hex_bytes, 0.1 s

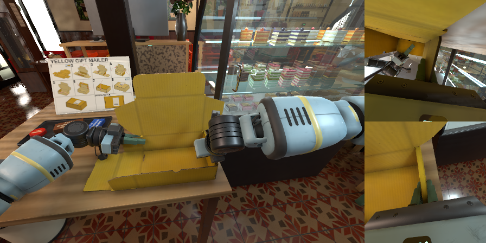R 92 372 353, -1 84 54, 98 -9 16, 11. L -148 350 393, 97 23 12, -11 -3 99, 2. Base. Camera 410, 0 56 83, 100 0 0

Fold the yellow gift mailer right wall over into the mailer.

8037F07F886C7EE846FFC800800800800800800FFC800800800
